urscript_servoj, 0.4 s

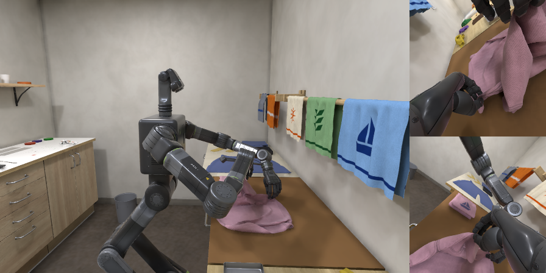R joints 54 31 -63 113 77 -54 -17, 370 52 956, 3 30 -95, 9 95 30, 0, tips 14 44 122, 21 57 125, 4 57 124, -13 53 122, -28 55 109. L joints 66 35 -80 76 101 -50 -49, 523 99 843, 1 -6 -100, -23 97 -6, 0, tips 17 -42 122, 22 -57 125, 3 -57 125, -12 -52 122, -28 -53 109. Torso joints 323. Base. Camera 253 -1152 1390, -6 98 -18, 100 6 -1
servoj([0.9496, 0.5422, -1.1010, 1.9714, 1.3469, -0.9363, -0.3028]) # right
rq_move(255) # right
set_thumb([0.014, 0.044, 0.122]) # right
set_index([0.021, 0.057, 0.125]) # right
set_middle([0.004, 0.057, 0.124]) # right
set_ring([-0.013, 0.053, 0.122]) # right
set_little([-0.028, 0.055, 0.109]) # right
servoj([1.1553, 0.6066, -1.3936, 1.3203, 1.7612, -0.8778, -0.8585]) # left
rq_move(255) # left
set_thumb([0.017, -0.042, 0.122]) # left
set_index([0.022, -0.057, 0.125]) # left
set_middle([0.003, -0.057, 0.125]) # left
set_ring([-0.012, -0.052, 0.122]) # left
set_little([-0.028, -0.053, 0.109]) # left
set_torso([0.323])
set_base([0.000, 0.000, 0.0000])

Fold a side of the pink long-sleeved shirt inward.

servoj([0.8787, 0.6190, -1.0764, 1.9871, 1.4099, -0.8724, -0.4111]) # right
set_thumb([0.016, 0.051, 0.119]) # right
set_index([0.020, 0.050, 0.123]) # right
set_middle([0.004, 0.056, 0.124]) # right
servoj([1.2683, 0.5702, -1.4725, 1.3553, 1.6928, -0.9206, -0.6662]) # left
rq_move(254) # left
set_thumb([0.016, -0.050, 0.119]) # left
set_index([0.021, -0.049, 0.122]) # left
set_middle([0.004, -0.053, 0.124]) # left
